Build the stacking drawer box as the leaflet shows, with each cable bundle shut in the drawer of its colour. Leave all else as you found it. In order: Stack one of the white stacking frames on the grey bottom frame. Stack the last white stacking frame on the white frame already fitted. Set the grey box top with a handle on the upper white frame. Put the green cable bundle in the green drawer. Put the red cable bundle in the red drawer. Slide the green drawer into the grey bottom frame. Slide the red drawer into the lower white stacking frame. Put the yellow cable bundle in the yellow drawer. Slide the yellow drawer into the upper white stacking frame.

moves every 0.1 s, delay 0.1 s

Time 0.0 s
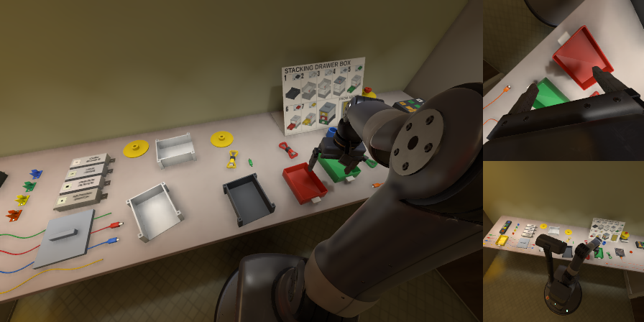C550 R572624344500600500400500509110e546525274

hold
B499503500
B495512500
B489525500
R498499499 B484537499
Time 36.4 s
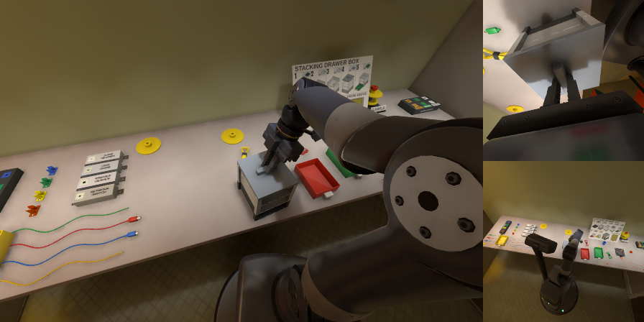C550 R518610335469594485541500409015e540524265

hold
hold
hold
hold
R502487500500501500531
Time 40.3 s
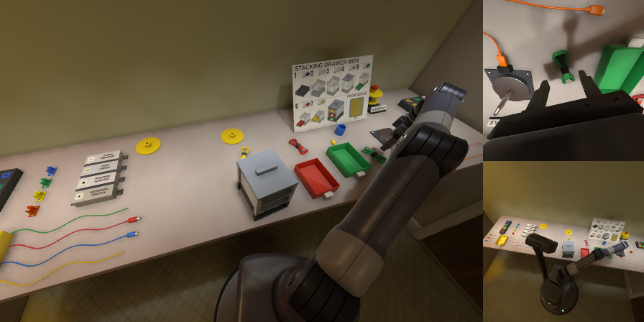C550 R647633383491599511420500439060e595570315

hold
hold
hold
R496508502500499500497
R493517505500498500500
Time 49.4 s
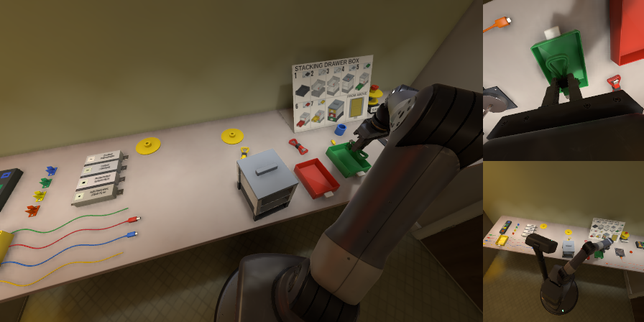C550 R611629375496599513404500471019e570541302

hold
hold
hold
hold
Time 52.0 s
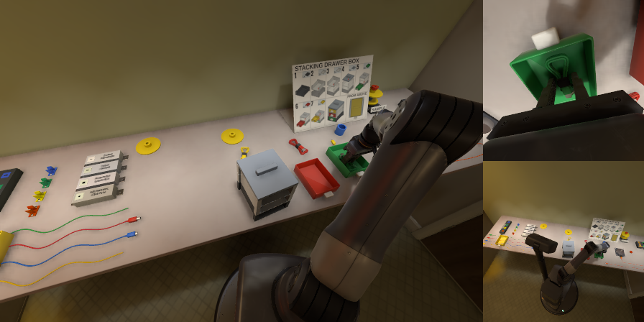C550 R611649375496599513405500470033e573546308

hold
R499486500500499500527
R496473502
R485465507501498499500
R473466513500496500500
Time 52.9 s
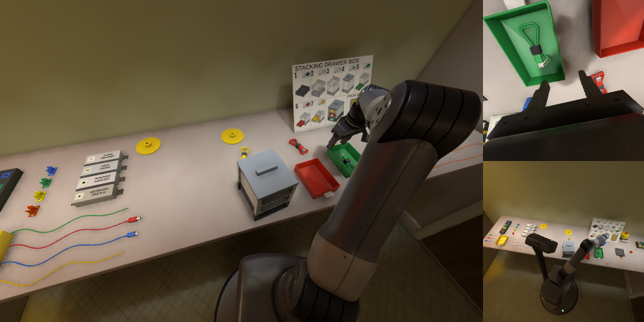C550 R592633385495599513408500460060e564541306

R452499525500492500500
R453499524501492501500
R459500521501493501500
R467501517500494500500
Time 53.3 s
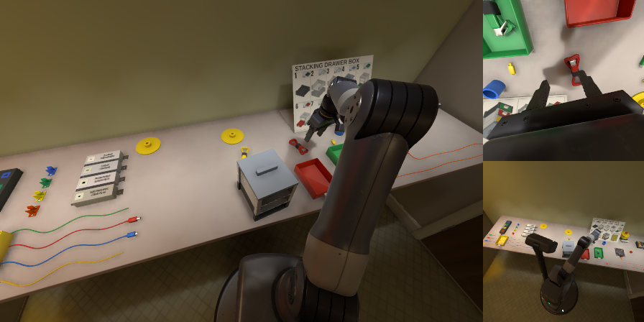C550 R572633395493599512414500449060e556543312

R478500511500496500500
R488499506
R496499501
hold
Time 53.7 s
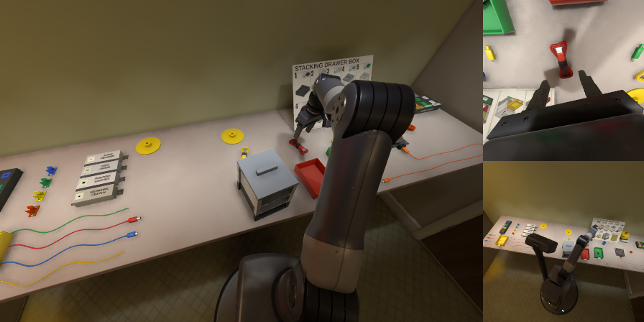C550 R564633400493599512416500445060e552545315

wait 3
R501500499
R502500499
hold
hold
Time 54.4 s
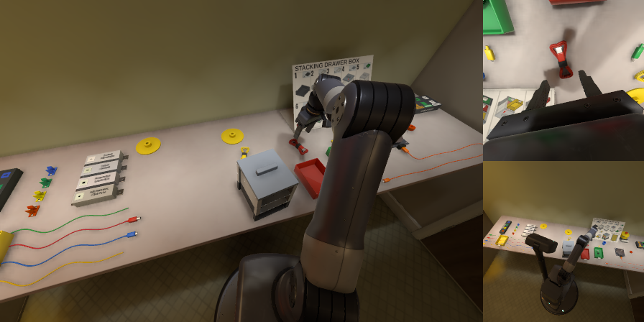C550 R564633400493599512416500445060e552545316

hold
R500508497500501500497
R501516496500503500500
R501521496500503500497
R501522497500503500500
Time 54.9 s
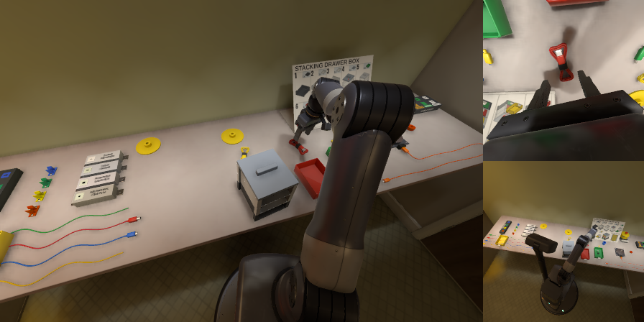C550 R564637399493599512415500447057e553546316

R500522498500502500497
R500520499
R500518499500500500497
R500515499
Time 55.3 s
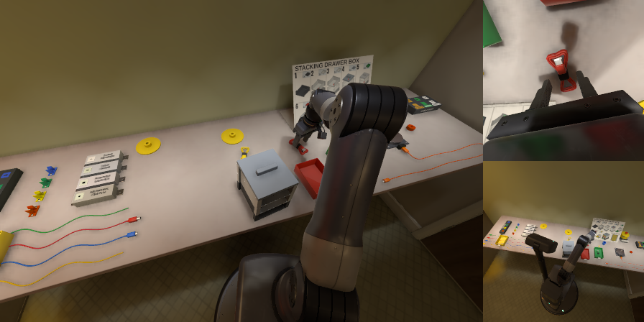C550 R564646399493599512414500449051e553548319

R501508499
hold
hold
R500499499500500500497
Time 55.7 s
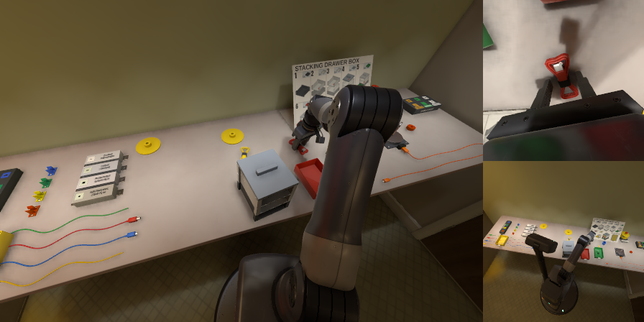C550 R565651399493599512414500449048e554550320

hold
R500499499500500500497
hold
R500499500500500500497
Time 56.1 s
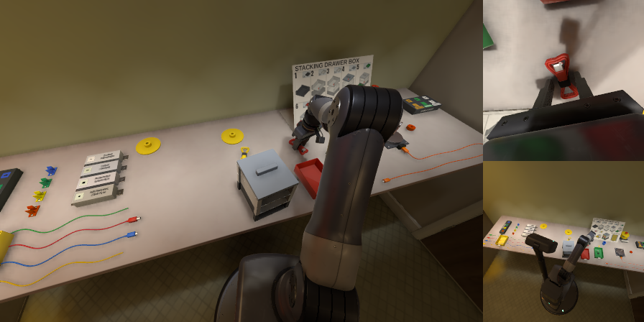C550 R565651398493599512414500449042e554550320

hold
R500499499500500500497
hold
R500499499500500500497
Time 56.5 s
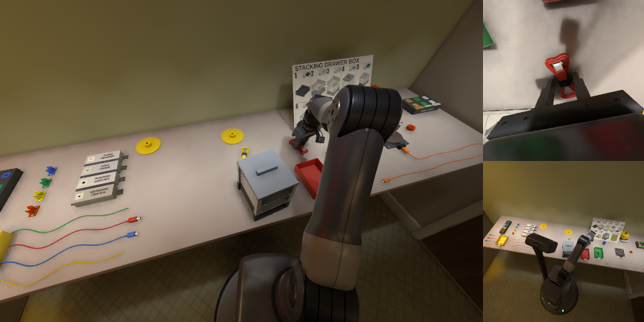C550 R565650399493599512414500449036e554550320

hold
R500499499500500500497
hold
R500499499500500500497
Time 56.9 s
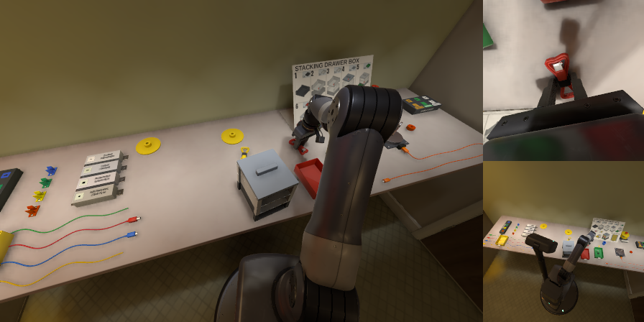C550 R565650399493599512414500449030e554550320

hold
R500499499501500501497
hold
R501499499500500500497
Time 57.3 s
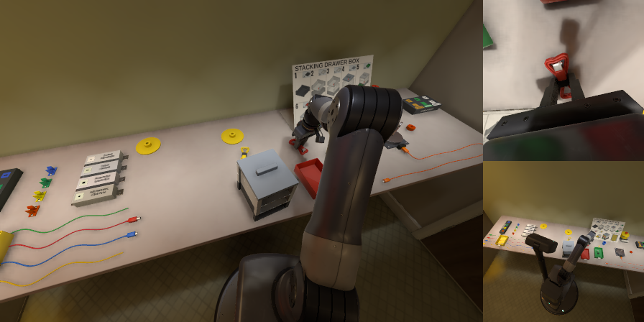C550 R564650399493599512414500449024e554550320

hold
R500500499500500500497
hold
R500499499500500500497
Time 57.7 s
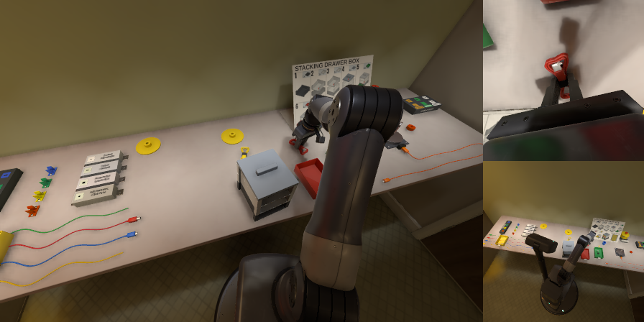C550 R565650399493599512414500449020e554550320

hold
R500500500500500500497
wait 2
R501488495
R502474491500501500500
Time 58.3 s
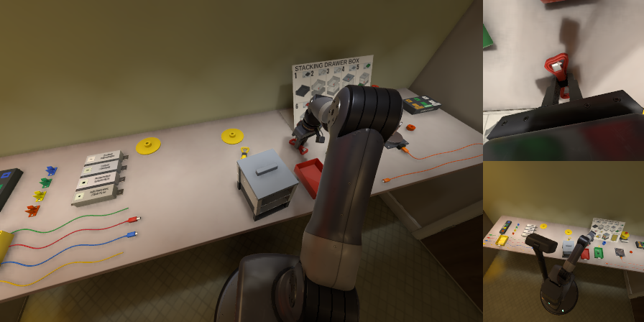C550 R564650398493599512414500449019e554550320

R503461484500502500500
R503457476500503500500
R505458468500503500500
R506464461500504500500
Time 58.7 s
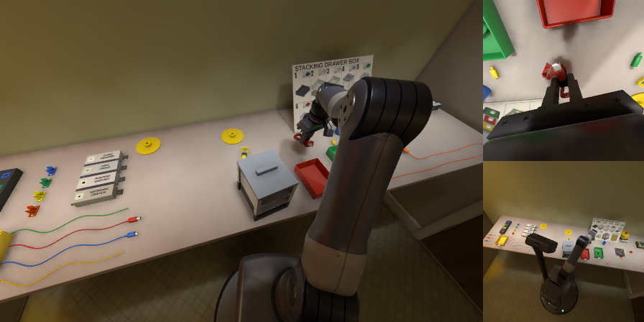C550 R566634390493599512412500452019e553542311

R507476455500505500500
R508486450500506500500
R508496449500506500500
R508503449500505500500
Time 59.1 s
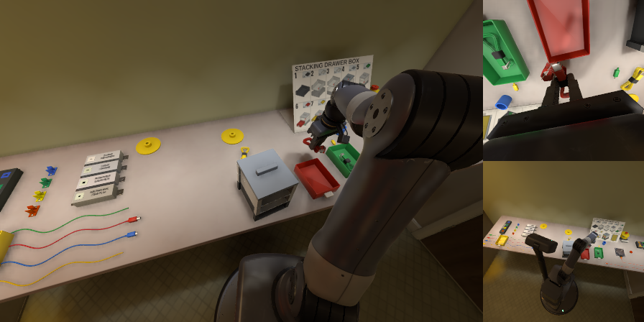C550 R569625371494599513409500459019e550531293

R507508456499504500500
R505510465499504500500
R504508478
R502504488
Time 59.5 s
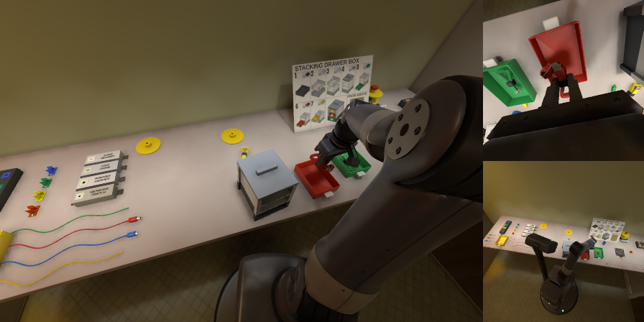C550 R571629354495599513406500465019e548527280

R501501495
R500500498500501500500
hold
hold
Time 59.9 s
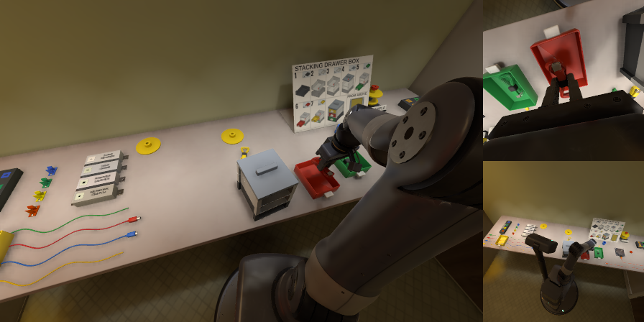C550 R572629352495599513406500466019e548526278

hold
hold
hold
R500500501
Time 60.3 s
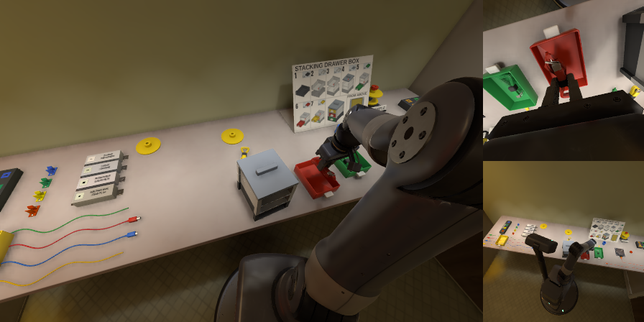C550 R572629352495599513406500466019e548526278

hold
hold
hold
hold
